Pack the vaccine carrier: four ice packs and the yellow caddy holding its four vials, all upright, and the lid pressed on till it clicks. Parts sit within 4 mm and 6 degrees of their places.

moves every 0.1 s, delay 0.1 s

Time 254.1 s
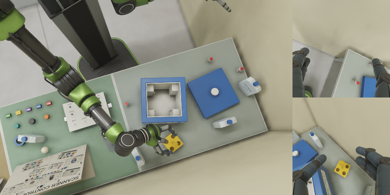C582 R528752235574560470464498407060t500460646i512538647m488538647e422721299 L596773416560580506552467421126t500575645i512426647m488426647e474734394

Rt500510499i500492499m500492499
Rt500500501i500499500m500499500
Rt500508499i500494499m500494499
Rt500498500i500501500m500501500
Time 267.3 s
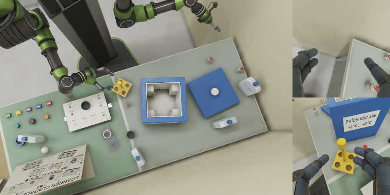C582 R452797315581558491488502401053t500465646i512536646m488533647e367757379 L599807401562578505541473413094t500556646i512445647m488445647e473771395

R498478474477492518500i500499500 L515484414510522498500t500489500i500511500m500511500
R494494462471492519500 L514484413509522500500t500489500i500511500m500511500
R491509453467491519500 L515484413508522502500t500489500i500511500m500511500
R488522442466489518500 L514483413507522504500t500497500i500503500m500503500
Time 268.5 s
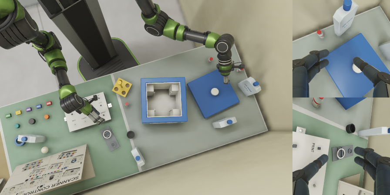C582 R435806264551575458547435440054t500464646i512535646m488535647e380769354 L613793319544589488475499403051t500534645i512466647m488466647e516762379

R416487467490480523500 L504482434508515519500
R413480475493481522500 L502484447507512516500
R412475480496482522500 L500487460505509513500
R412472484499482522500 L499491476503506508500
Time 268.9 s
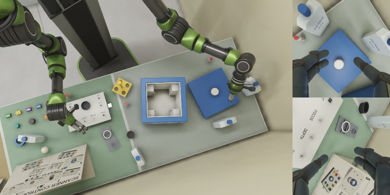C582 R411803251542581459573443462054t500464646i512535646m488535647e386770350 L615788296523597490459501409051t500535645i512466646m488466646e536745363

R413470486501483522500
R413468488503483522500
R413468489505484523500
R414470489506484523500
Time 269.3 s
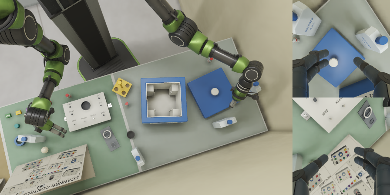C582 R384795246530589465590461478054t500464646i512535646m488535647e390771341 L614786290516598492454500411051t500535645i512466646m488466646e541737357

R416473489507485523500
R423482490508486521500 L499499500
R431490491508487519500
R444498493507490515500
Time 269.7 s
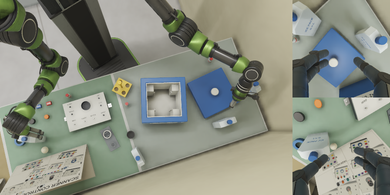C582 R357786242513596475599485493054t500464646i512535646m488535647e387771328 L614786290516598492454500411051t500535645i512466646m488466646e541737357

R457502494505492511500
R473503497503495507500
hold
R494501500
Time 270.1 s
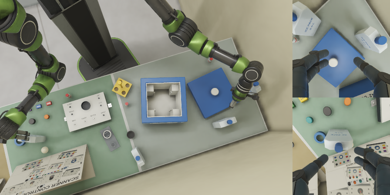C582 R342786240502598482600498502054t500464646i512535646m488535647e385771322 L614786290516598492454500411051t500535645i512466646m488466646e541737357

hold
hold
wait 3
L499499502
R499500502 L498498502
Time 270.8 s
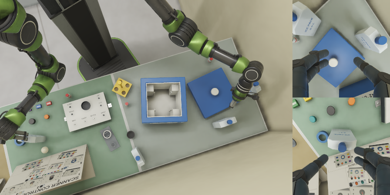C582 R340786240501598483600500503054t500464646i512535646m488535647e384771322 L614786290516598492454500411051t500535645i512466646m488466646e541737357

hold
hold
hold
hold
R501509499t500505500i500495500m500495500 L500499501
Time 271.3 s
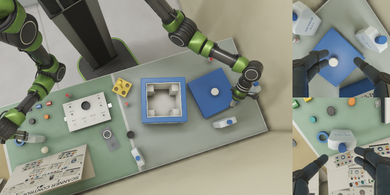C582 R340786240501598482600500503054t500464646i512535646m488535647e384771322 L614786290516598492454500411051t500535645i512466646m488466646e541737357

R503518498
R503526496t500505500i500495500m500495500
R502527496t500505500i500495500m500495500
R501525496t500505500i500495500m500495500
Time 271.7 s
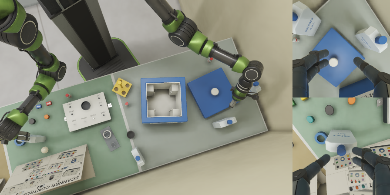C582 R341792239501598483600500503045t500468646i512530646m488531647e385771324 L614786290516598492454500411051t500535645i512466646m488466646e541737357

R500521497t500505500i500495500m500495500
R500515498t500505500i500495500m500494500
Rt500505500i500495500m500495500
Rt500505500i500495500m500495500
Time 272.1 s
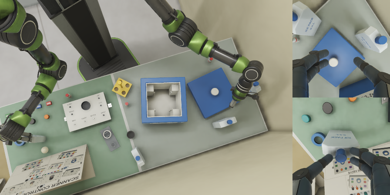C582 R341798238501598483600500503033t500474646i512525646m488525647e386771325 L614786290516598492454500411051t500535645i512466646m488466646e541737357

Rt500505500i500495500m500494500
Rt500505500i500495500m500495500
Rt500505500i500495500m500494500
Rt500501500i500495500m500494500
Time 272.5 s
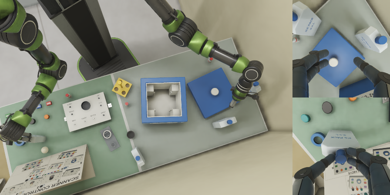C582 R341799238501598482600500503022t500479646i512519646m488519647e386771325 L614786290516598492454500411051t500535645i512466646m488466646e541737357

Rt500499500i500495500m500494500
Ri500495500m500494500
Ri500495500m500499499
Ri500495500m500500499 L499499501
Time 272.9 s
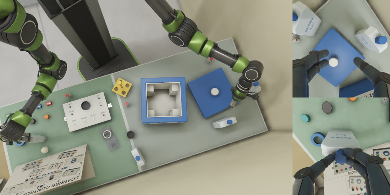C582 R342799238501598482600500503018t500479646i512514647m488514648e386771325 L614786290516598492454500411051t500535645i512466646m488466646e541737357

Rt500506498i500497499m500495498
Rt500514495i500492496m500488496
Rt500519492i500489494m500484494
Rt500517493i500489495
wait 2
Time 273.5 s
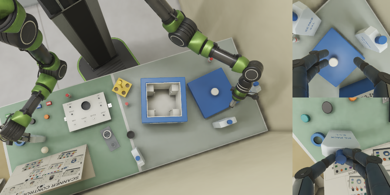C582 R341799238501598483600500503014t500481645i512512646m488513646e386771325 L614786290516598492454500411051t500535645i512466646m488466646e541737357

hold
hold
R499498501
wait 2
R500489501
R501479502
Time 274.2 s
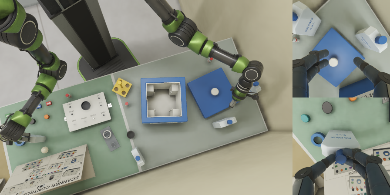C582 R341799238501598483600500503014t500481645i512512646m488513646e386771325 L614786290516598492454500411051t500535645i512466646m488466646e541737357

R503466503500498500500i500488495m500485494
R509456503501496500500t500518492i500487494m500483493
R524450499500490500500t500521491i500485493m500481492
R542449493500485500500i500484493
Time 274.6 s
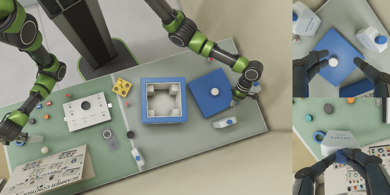C582 R343789238501599483600500505014t500482644i512512646m488513647e385771323 L614786290516598492454500411051t500535645i512466646m488466646e541737357

R561456487500479500500t500521491m500480491
R573464482500475500500
R582471481499472499500
R585476483499471499500
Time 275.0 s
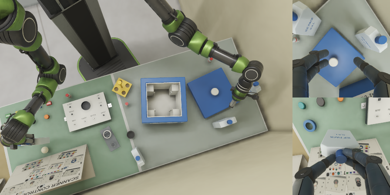C582 R361776234504599483596501527013t500482644i512512646m488513647e386770319 L614786290516598492454500411051t500535645i512466646m488466646e541737357

R587478491500471499500
R588478499500472499500
R589478509501472499500
R589479515500472499500
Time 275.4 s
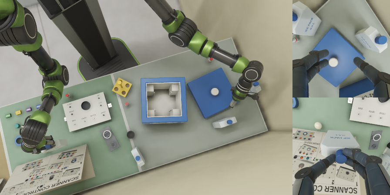C582 R389769231509599485584501555013t500482644i512512646m488513647e390770315 L614786290516598492454500411051t500535645i512466646m488466646e541737357

R589481517500472499500
R589484515500473499500
R590486511500474499500
R591486506500474499500
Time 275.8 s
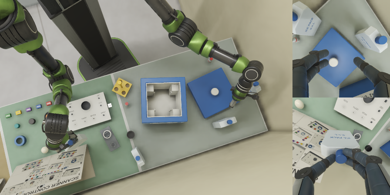C582 R417764235513599489564501577013t500482644i512512646m488513647e396769313 L614786290516598492454500411051t500535645i512466646m488466646e541737357

R591483502500475499500
R590480499500477499500
R589476499500478499500
R588473500500480499500
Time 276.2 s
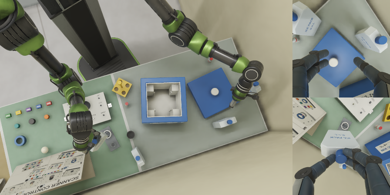C582 R445759236515599493542501591013t500482644i512512646m488513647e407766307 L614786290516598492454500411051t500535645i512466646m488466646e541737357

R588469503500481499500
R586467506500482499500
R585464510499483499500
R583463515499483499500
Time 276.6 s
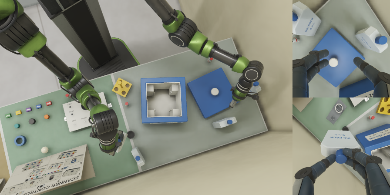C582 R473750237516599496522500598013t500482644i512512646m488513647e423758299 L614786290516598492454500411051t500535645i512466646m488466646e541738357

R581464524499484498500
R579467533500485499500
R575474544500487499500
R570480553500488499500
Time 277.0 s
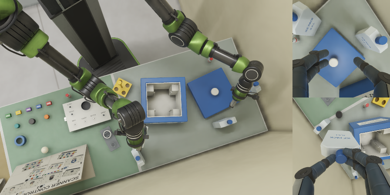C582 R499740244517599498505501600013t500482644i512512646m488513647e439748297 L614786290516598492454500411051t500535645i512466646m488466646e541738358

R565487561501489499500
R561491566501490499500
R557496569501491499500
R552501569500492499500
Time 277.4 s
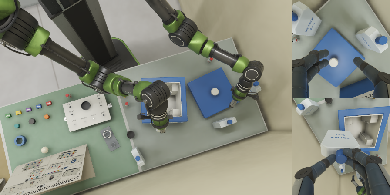C582 R520736263517599501493500600013t500482644i512512646m488513647e451742304 L614786290516598492454500411051t500535645i512466646m488466646e541738358

R545508563500493499500
R538513555500494500500
R528516543500495500500
R520515532
